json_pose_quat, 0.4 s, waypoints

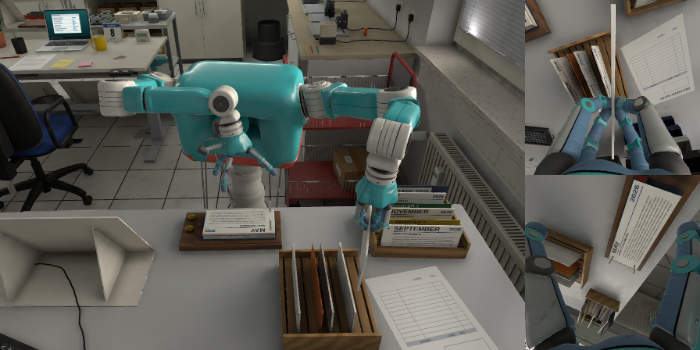R 386 97 968, 16 24 -96, -95 29 -9, 126, tips 0 -95 108, 95 0 109, 0 95 109, -95 0 109. L 563 418 1001, 0 -5 -100, -64 77 -4, 4, tips 0 10 122, 8 0 122, 0 -8 123, -10 0 122. Base. Camera 1230 325 1583, -80 -17 -57, -19 98 -2
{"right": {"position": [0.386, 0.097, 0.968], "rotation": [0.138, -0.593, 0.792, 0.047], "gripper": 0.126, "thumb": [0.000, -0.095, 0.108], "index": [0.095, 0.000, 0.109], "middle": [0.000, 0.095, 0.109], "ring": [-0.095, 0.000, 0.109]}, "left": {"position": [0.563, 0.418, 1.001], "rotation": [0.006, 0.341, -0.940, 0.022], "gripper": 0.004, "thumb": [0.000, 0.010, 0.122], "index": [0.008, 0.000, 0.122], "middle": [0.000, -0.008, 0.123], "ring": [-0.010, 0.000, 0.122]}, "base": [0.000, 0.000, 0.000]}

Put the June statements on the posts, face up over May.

{"right": {"position": [0.391, 0.109, 0.972], "rotation": [0.207, -0.649, 0.728, 0.073], "thumb": [0.000, -0.094, 0.108], "ring": [-0.094, 0.000, 0.109]}, "left": {"position": [0.540, 0.390, 1.000], "rotation": [0.010, 0.088, -0.994, 0.060], "gripper": 0.000, "thumb": [0.000, 0.001, 0.118], "index": [-0.005, 0.000, 0.115], "middle": [0.000, 0.005, 0.115], "ring": [0.003, 0.000, 0.115]}}
